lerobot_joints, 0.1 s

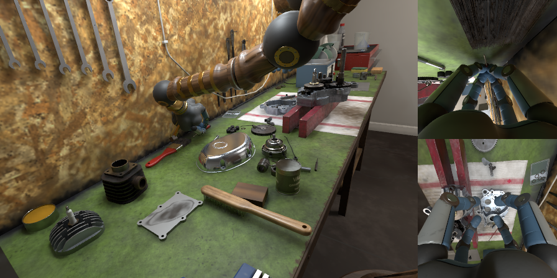R joints -43 63 90 111 -63 -100 -19, 613 -355 221, 2 2 -100, 68 -73 0, 49, tips 0 -34 179, 35 0 179, 0 35 179, -35 0 179. L joints -24 44 45 41 17 -75 -150, 840 -53 29, 16 -70 -70, 72 56 -40, 1, tips 0 11 180, 13 -2 181, 0 -10 180, -11 0 180. Torso joints 531. Camera 217 641 387, 59 -70 -41, -79 -61 -10
{"right_j1.pos": -43.0, "right_j2.pos": 63.2, "right_j3.pos": 90.1, "right_j4.pos": 111.4, "right_j5.pos": -62.9, "right_j6.pos": -99.6, "right_j7.pos": -19.0, "right_grip.pos": 25, "right_thumb_x.pos": 0.0, "right_thumb_y.pos": -34.4, "right_thumb_z.pos": 178.8, "right_index_x.pos": 34.5, "right_index_y.pos": 0.0, "right_index_z.pos": 178.7, "right_middle_x.pos": 0.0, "right_middle_y.pos": 34.5, "right_middle_z.pos": 178.7, "right_ring_x.pos": -34.5, "right_ring_y.pos": 0.0, "right_ring_z.pos": 178.7, "left_j1.pos": -23.8, "left_j2.pos": 44.1, "left_j3.pos": 44.9, "left_j4.pos": 40.8, "left_j5.pos": 16.8, "left_j6.pos": -75.0, "left_j7.pos": -149.8, "left_grip.pos": 0, "left_thumb_x.pos": 0.0, "left_thumb_y.pos": 10.8, "left_thumb_z.pos": 180.2, "left_index_x.pos": 13.5, "left_index_y.pos": -2.1, "left_index_z.pos": 181.2, "left_middle_x.pos": 0.4, "left_middle_y.pos": -9.6, "left_middle_z.pos": 180.1, "left_ring_x.pos": -10.7, "left_ring_y.pos": 0.3, "left_ring_z.pos": 180.3, "t1.pos": 530.8}

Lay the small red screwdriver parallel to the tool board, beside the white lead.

{"right_j1.pos": -43.0, "right_j2.pos": 63.2, "right_j3.pos": 90.0, "right_j4.pos": 111.4, "right_j5.pos": -62.9, "right_j6.pos": -99.6, "right_j7.pos": -19.0, "right_grip.pos": 25, "right_thumb_x.pos": 0.0, "right_thumb_y.pos": -34.0, "right_thumb_z.pos": 178.6, "right_index_x.pos": 34.9, "right_index_y.pos": 0.0, "right_index_z.pos": 178.8, "right_middle_x.pos": 0.0, "right_middle_y.pos": 34.9, "right_middle_z.pos": 178.8, "right_ring_x.pos": -34.9, "right_ring_y.pos": 0.0, "right_ring_z.pos": 178.8, "left_j1.pos": -24.3, "left_j2.pos": 43.7, "left_j3.pos": 44.9, "left_j4.pos": 41.8, "left_j5.pos": 16.9, "left_j6.pos": -75.4, "left_j7.pos": -149.4, "left_grip.pos": 2, "left_thumb_x.pos": 0.0, "left_thumb_y.pos": 10.8, "left_thumb_z.pos": 179.2, "left_index_x.pos": 10.5, "left_index_y.pos": -0.1, "left_index_z.pos": 179.2, "left_middle_x.pos": 0.4, "left_middle_y.pos": -10.6, "left_middle_z.pos": 179.1, "left_ring_x.pos": -10.7, "left_ring_y.pos": 0.3, "left_ring_z.pos": 179.3, "t1.pos": 530.7}
